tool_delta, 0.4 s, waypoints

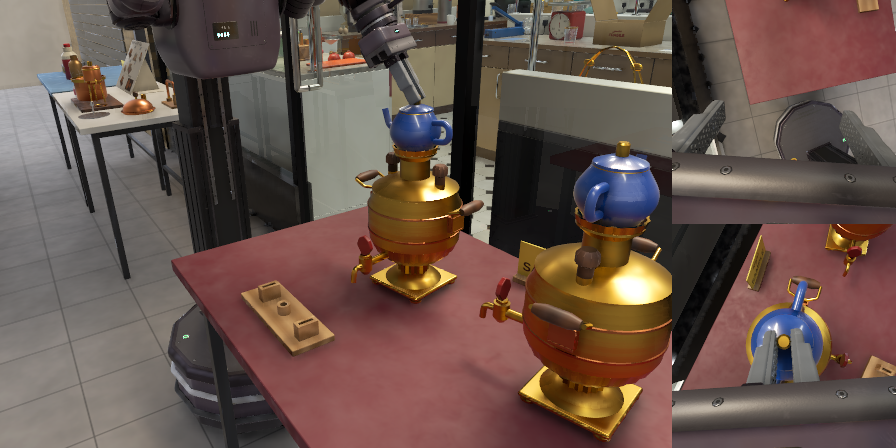R 128 173 929, 45 86 -24, -48 1 -88, 12. L 90 77 1384, -1 90 -43, -96 -13 -24, 110. Base. Camera 540, -2 40 92, 100 4 0

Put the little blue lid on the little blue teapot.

R499500501500500500518 L500500500500500500500 B500500500
